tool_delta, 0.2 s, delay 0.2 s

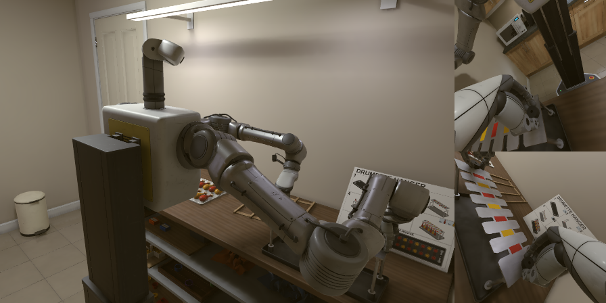R 494 515 800, 9 100 -1, 19 0 98, 20, tips 15 31 134, 26 68 135, 6 67 135, -11 47 60. L 214 513 1044, 0 100 0, 47 -1 88, 23, tips 15 -30 134, 26 -70 135, 7 -69 135, -11 -45 61. Base. Camera 691, 0 27 96, 100 -2 0

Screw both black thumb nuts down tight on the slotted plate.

R500501501504500530485t496510497i499495498m500495498r500500500 L501501500500501467511t499505500i500493500m500493500r500501505 B500500500
